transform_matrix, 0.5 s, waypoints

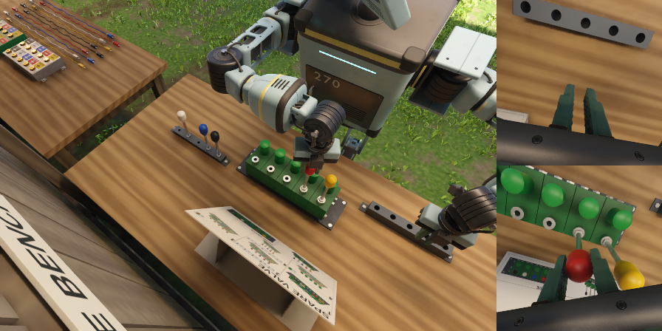R 401 64 235, -1 1 -100, -51 86 1, 30. L 373 408 170, 0 -1 -100, 1 100 -1, 14. Base. Camera 811 170 904, -41 -33 -85, -59 81 -3
right matrix: -0.857 -0.515 -0.011 0.401 -0.515 0.857 0.007 0.064 0.005 0.012 -1.000 0.235; gripper: 0.030
left matrix: -1.000 0.006 0.002 0.373 0.006 1.000 -0.008 0.408 -0.002 -0.008 -1.000 0.170; gripper: 0.014
base: 0.000 0.000 0.000

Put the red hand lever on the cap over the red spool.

right matrix: -0.849 0.528 -0.014 0.402 0.528 0.849 0.013 0.063 0.018 0.003 -1.000 0.234; gripper: 0.000
left matrix: -1.000 0.006 0.002 0.374 0.006 1.000 -0.008 0.408 -0.002 -0.007 -1.000 0.171
